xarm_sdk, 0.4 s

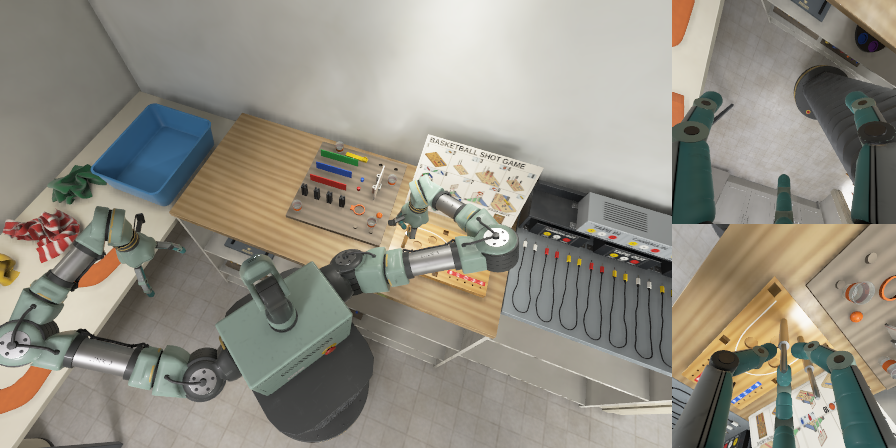R 110 -533 170, 0 0 -100, 78 -63 0, 20, tips 0 -18 146, 16 9 147, -16 9 147. L 399 213 329, 0 0 -100, 0 -100 0, 142, tips 0 82 147, 71 -41 147, -71 -41 147. Base. Camera -222 23 1277, 39 -28 -87, -59 -81 0
right.set_servo_cartesian([109.9, -532.6, 170.0, 179.9, 0.2, 50.8])
right.set_gripper_position(122)
right.move_thumb(0.0, -18.1, 146.5)
right.move_index(16.0, 8.9, 146.6)
right.move_middle(-15.7, 9.3, 146.7)
left.set_servo_cartesian([399.1, 212.6, 328.9, -180.0, 0.1, 0.0])
left.set_gripper_position(850)
left.move_thumb(0.0, 82.0, 146.6)
left.move_index(71.1, -41.1, 146.5)
left.move_middle(-71.1, -41.0, 146.5)
base.move(0.0, 0.0, 0.0)

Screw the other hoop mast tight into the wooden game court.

right.set_servo_cartesian([109.9, -532.6, 170.0, 179.9, 0.3, 50.6])
right.set_gripper_position(58)
right.move_thumb(0.0, -13.1, 146.5)
right.move_index(10.7, 6.7, 146.7)
right.move_middle(-10.3, 6.0, 146.8)
left.set_servo_cartesian([399.3, 212.6, 328.8, -180.0, 0.0, 0.0])
base.move(0.1, 0.0, 0.0)
